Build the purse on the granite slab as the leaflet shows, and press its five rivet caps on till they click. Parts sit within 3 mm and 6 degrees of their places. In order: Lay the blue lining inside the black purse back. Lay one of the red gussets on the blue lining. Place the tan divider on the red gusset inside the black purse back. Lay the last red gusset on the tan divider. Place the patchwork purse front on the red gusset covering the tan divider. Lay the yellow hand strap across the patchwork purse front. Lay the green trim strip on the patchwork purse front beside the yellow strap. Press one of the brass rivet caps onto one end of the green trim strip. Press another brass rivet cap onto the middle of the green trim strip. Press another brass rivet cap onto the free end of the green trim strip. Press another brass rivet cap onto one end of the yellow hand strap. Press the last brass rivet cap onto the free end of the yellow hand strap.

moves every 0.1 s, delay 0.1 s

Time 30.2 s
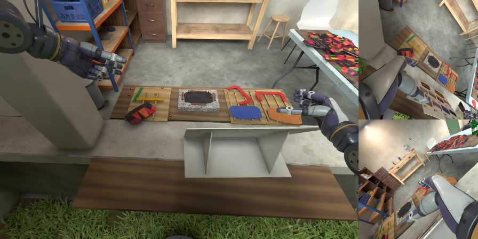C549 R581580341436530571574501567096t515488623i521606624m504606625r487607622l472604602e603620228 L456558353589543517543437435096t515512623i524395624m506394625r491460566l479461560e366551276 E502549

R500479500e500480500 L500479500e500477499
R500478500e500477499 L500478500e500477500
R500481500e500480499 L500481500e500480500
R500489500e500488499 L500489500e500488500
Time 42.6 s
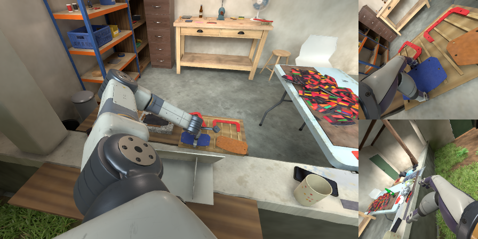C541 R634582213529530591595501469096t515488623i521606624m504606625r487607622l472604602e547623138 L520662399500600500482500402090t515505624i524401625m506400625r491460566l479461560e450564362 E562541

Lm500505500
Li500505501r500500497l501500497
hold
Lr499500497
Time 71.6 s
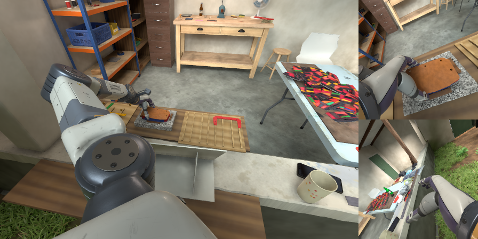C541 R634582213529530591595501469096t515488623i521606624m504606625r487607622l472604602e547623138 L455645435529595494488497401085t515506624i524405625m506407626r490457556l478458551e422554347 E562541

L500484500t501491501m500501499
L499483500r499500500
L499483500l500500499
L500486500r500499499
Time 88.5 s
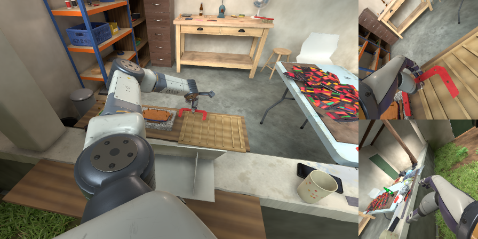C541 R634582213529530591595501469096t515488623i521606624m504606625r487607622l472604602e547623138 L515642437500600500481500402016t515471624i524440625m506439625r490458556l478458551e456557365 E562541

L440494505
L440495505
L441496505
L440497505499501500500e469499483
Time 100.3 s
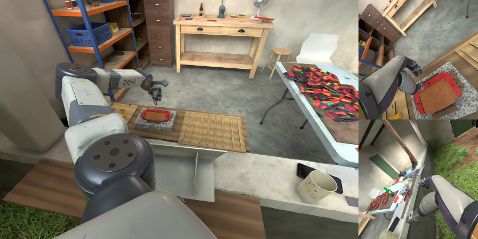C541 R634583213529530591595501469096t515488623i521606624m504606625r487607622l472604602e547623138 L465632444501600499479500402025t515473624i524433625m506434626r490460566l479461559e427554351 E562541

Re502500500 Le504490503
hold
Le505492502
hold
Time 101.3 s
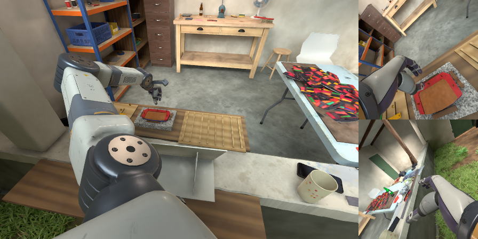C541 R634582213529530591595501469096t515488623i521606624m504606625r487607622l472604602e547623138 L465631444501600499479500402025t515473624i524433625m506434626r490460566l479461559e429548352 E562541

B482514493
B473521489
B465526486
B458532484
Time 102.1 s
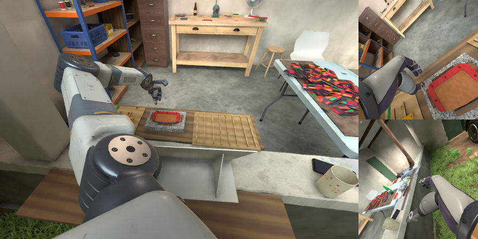C541 R634582213529530591595501469096t515488623i521606624m504606625r487607622l472604602e547623137 L465632444501600499479500402025t515473624i524433625m506434626r490460566l479461559e428548352 E562541

B441539478
B443536479
B446533480
B450529483
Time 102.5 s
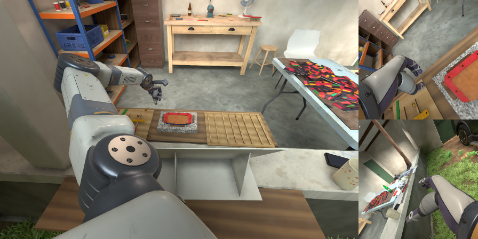C541 R634582213529530591595501469096t515488623i521606624m504606625r487607622l472604602e548623138 L465632444501600499479500402025t515473624i524433625m506434626r490460566l479461559e429548352 E562541

B456525485
B463521487
B471516489
B480510493
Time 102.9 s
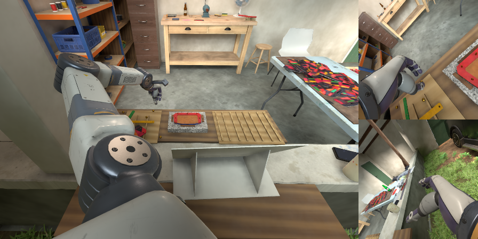C541 R634582213530529591595501469096t515488623i521606624m504606625r487607622l472604602e548623138 L465631444501600499479500402025t515473624i524433625m506434626r490460566l479461559e429548352 E562541

B490505497
hold
hold
hold
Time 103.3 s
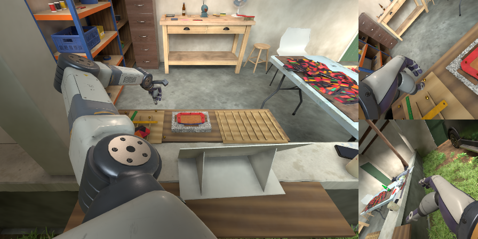C541 R634582213530529591595501469096t515488623i521606624m504606625r487607622l472604602e548623138 L465631444501600499479500402025t515473624i524433625m506434626r490460566l479461559e429548352 E562541

hold
hold
R500501500 L500501500
R501507500e500507500 L501507500e500506500
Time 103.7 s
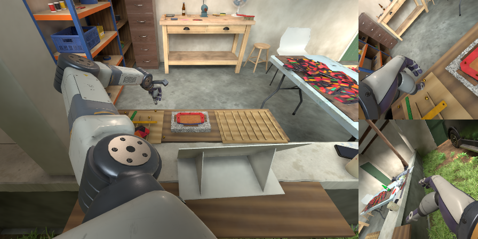C541 R634582213529530591595501469096t515488623i521606624m504606625r487607622l472604602e547623138 L465631444501600499479500402025t515473624i524433625m506434626r490460566l479461559e429548352 E562541

R500515500e500514500 L501514500e500514500
R500520500e501520500 L500519500e499520500
R500517500e501518500 L499517500e499519499
R500510500e501512500 L499511500e499512500
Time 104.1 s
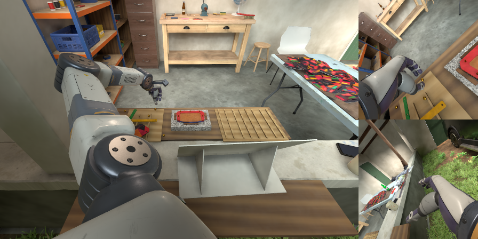C541 R634582213529530591595501469096t515488623i521606624m504606625r487607622l472604602e547623138 L465632444501600499479500402025t515473624i524433625m506434626r490460566l479461559e429548352 E562541

hold
hold
hold
hold
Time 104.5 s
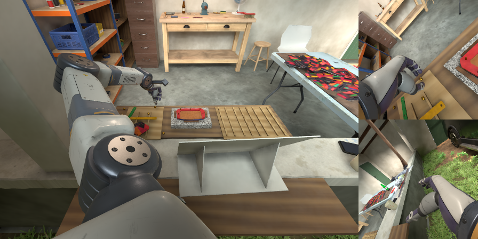C541 R634582213529530591595501469096t515488623i521606624m504606625r487607622l472604602e547623138 L465631444501600499479500402025t515473624i524433625m506434626r490460566l479461559e429548352 E562541

L500501497500505500500t500502500i500498500m500497499
L499502493500512500500t500514500i500486500m500485499
L497502487500521500500t500526500i500475500m500475500
L495503482500527500500t500533500i500466500m500468501
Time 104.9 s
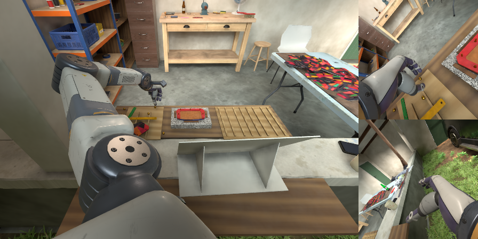C541 R634582213529530591595501469096t515488623i521606624m504606625r487607622l472604602e547623138 L465632442501600499469499405040t515480625i524425625m506425625r490460566l479461559e428548352 E562541

L493503478500532500500t500526499i500474499m500474500
L493504475500535500500t501516498m500484499
L492504473501537499500
L491505472501537499500
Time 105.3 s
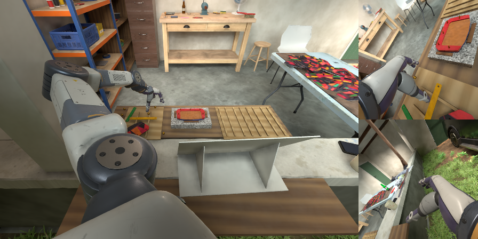C541 R634582213529530591595501469096t515488623i521606624m504606625r487607622l472604602e547623138 L462633434500600499433500426096t515511623i524395625m506395625r490460566l479461559e422551348 E562541

L488505470500538500500
L486505469500538500500
L484504469500538500500
L482504468500538500500
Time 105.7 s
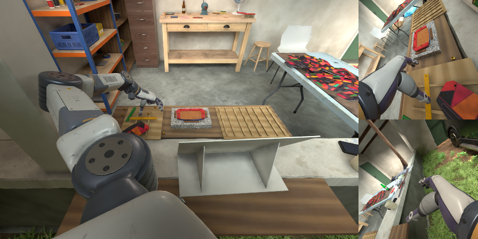C541 R634582213529530591595501469096t515488623i521606624m504606625r487607622l472604602e547623138 L458635422501600500405501468096t515512623i524395624m506394625r490460566l479461559e419556344 E562541

L479504469499537501500
L477505469499537501500
L475505469499538501500
L473505470499538501500
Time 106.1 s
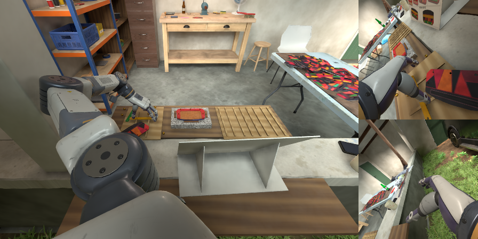C541 R634582213529530591595501469096t515488623i521606624m504606625r487607622l472604602e547623138 L450637410501600500402501518096t515512623i524395624m506394625r490460566l479461559e418559344 E562541

L473504473499535501500
L475503476499531501500
L481503482499523501500
L487502488499515501500
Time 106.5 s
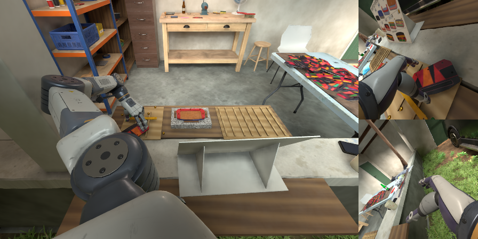C541 R634582213529530591595501469096t515488623i521606624m504606625r487607622l472604602e547623138 L441638400501600500419500559096t515512623i524395624m506394625r490460566l479461559e419559344 E562541

L494501494500508501500
L497500497500504501500
hold
hold
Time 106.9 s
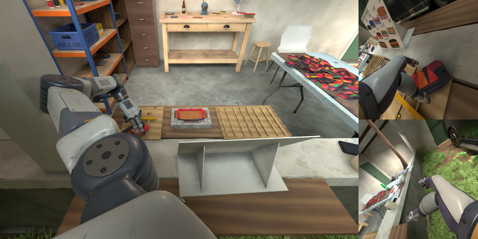C541 R634582213529530591595501469096t515488623i521606624m504606625r487607622l472604602e547623138 L438638397500600500426500567096t515512623i524395624m506394625r490460566l479461559e418558344 E562541

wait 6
L501500500
hold
hold
hold
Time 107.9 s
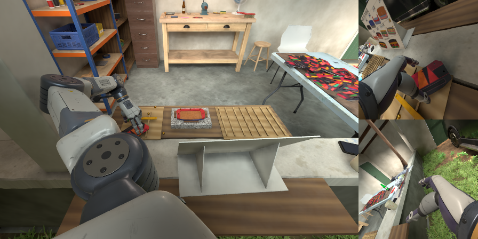C541 R634582213529530591595501469096t515488623i521606624m504606625r487607622l472604602e547623138 L439638397500600500426500567096t515512623i524395624m506394625r490460566l479461559e418558344 E562541

L499506500
L498513500500501500500
L498516500
L499515500
L499513500
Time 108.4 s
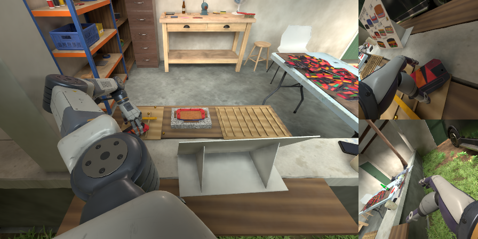C541 R634582213529530591595501469096t515488623i521606624m504606625r487607622l472604602e547623138 L438642397500600500426500567096t515512623i524395624m506394625r490460566l479461559e420559345 E562541

L499511500
hold
hold
hold
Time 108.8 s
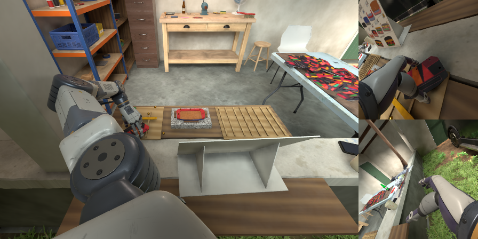C541 R634582213529530591595501469096t515488623i521606624m504606625r487607622l472604602e547623138 L438646397500600500426500567096t515512623i524395624m506394625r490460566l479461559e422560347 E562541

Lt500490501i500505501m500505500
hold
L500501500i500506501m500505500
Lt499498500i500505500m500505500
Lt500497500i500501500m500501500
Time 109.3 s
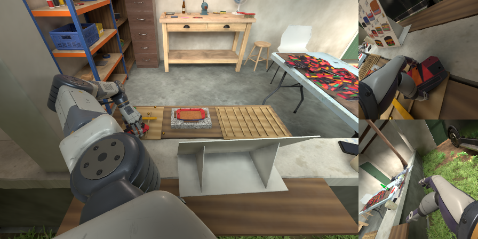C541 R634582213529530591595501469096t515488623i521606624m504606625r487607622l472604602e547623138 L438647397500600500426500567090t515504624i524399625m506399625r490460566l479461559e422560347 E562541

Lt500492502i500502501m500502501r500500499
Lt500487502i499503502m500503501r500500497l500500497
Li499505501m500505500
Lt500490501i499506501m500505500r500500497
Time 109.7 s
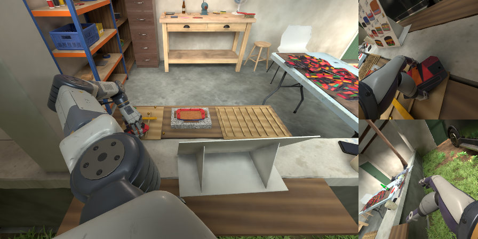C541 R634582213529530591595501469096t515488623i521606624m504606625r487607622l472604602e547623138 L438647397500600500426500567089t515502625i524398626m506399626r490460564l479461558e422560347 E562541

Lr500500497l501500498
Ll501499498
Lr500500497l501499498
Lr500500497l500500498
L501499500
L502493500500499500500r499499497l500500498
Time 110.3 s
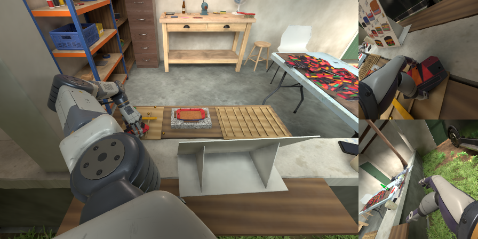C541 R634582213529530591595501469096t515488623i521606624m504606625r487607622l472604602e547623138 L438647397500600500426500568088t515502625i524399625m506399625r491460560l479460554e422560347 E562541

L506486501500497500500
L519483504500490500500
L534484507500482500500t501490501r500499499l500499499
L546488511500475500500
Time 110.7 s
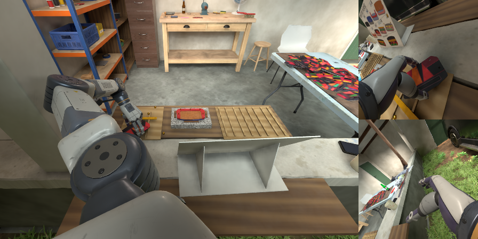C541 R634582213529530591595501469096t515488623i521606624m504606625r487607622l472604602e547623138 L441642398500600500423500564088t515502625i524399625m506399625r490459557l479460552e420559345 E562541

L552490513500472500500
L555490515500470499500r500499499l500499499
L554489516501469499500
L553489518501467499500
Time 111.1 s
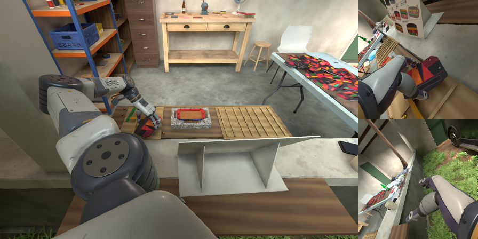C541 R634582213529530591595501469096t515488623i521606624m504606625r487607622l472604602e547623138 L460638403499600499405499532088t516502625i523399625m506399625r490459557l478459551e418558344 E562541

L552490520500466500500
L552490522500465500500
L550490523501464500500
L544492522501463500500
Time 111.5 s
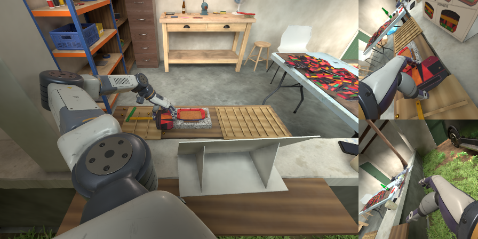C541 R634582213529530591595501469096t515488623i521606624m504606625r487607622l472604602e547623138 L480634410499600499401499488088t516502625i523399625m506399625r490458556l478458551e420555345 E562541

L538494521501464500500
L533496518501467499500
L530497516501470499500
L527498514501471500500
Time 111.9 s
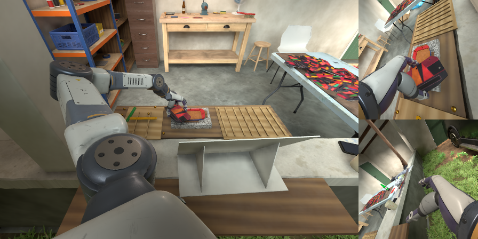C541 R634582213529530591595501469096t515488623i521606624m504606625r487607622l472604602e547623138 L495631419499600499417499444088t516502625i523399625m506399625r490458556l478458551e426551350 E562541

L523499513501470500500
L521499512501469500500
L520500510500467500500
L520500508500465500500t499490501i501506502r499499500
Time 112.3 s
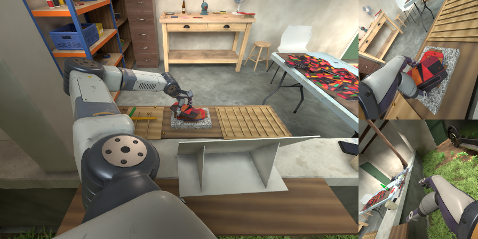C541 R634582213529530591595501469096t515488623i521606624m504606625r487607622l472604602e547623138 L505631424500600499445500416088t516502625i523399625m506399625r490458556l478458551e432551355 E562541

L518501505501466500500
L515502502501470500500
L510502500501477500500
L506502500500485501500
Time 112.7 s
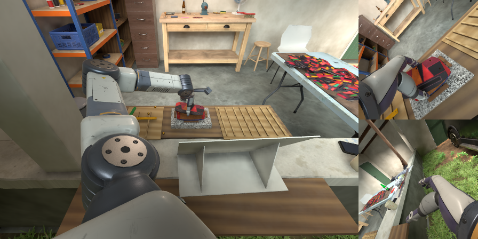C541 R634582213529530591595501469096t515488623i521606624m504606625r487607622l472604602e547623138 L512631426501600500486500401088t515502625i525399626m506399625r489457556l478458551e441555359 E562541

L503501500500492501500
Lt501491501i499506501m499505501
hold
hold
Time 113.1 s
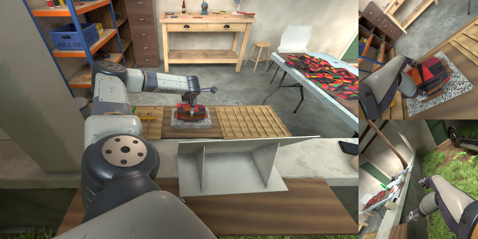C541 R634582213529530591595501469096t515488623i521606624m504606625r487607622l472604602e547623138 L514632426500600500501500400088t515502625i525399626m506399625r489457556l478458551e445556361 E562541

hold
hold
hold
L499505500500500499500
L498510499500499499500
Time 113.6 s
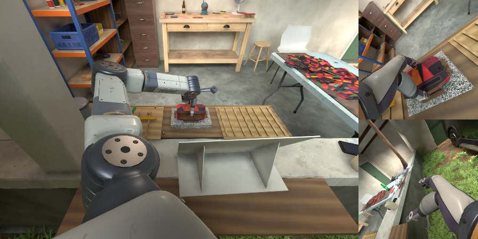C541 R634582213529530591595501469096t515488623i521606624m504606625r487607622l472604602e547623138 L514632426500600500501500400088t515503624i524400626m506400626r489457556l478458551e445556361 E562541

L498512499500499499500
L500510500
L500508500
L500507500
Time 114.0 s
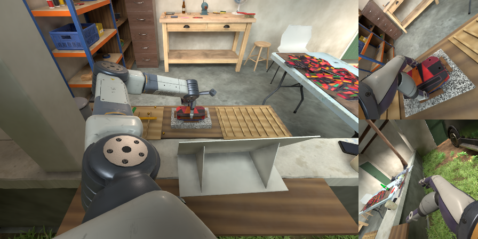C541 R634582213529530591595501469096t515488623i521606624m504606625r487607622l472604602e547623138 L513636426501600500502500400088t515503624i524400626m506400626r489457556l478458551e446557361 E562541

L500506500
L500504500
L500503500
L500502500
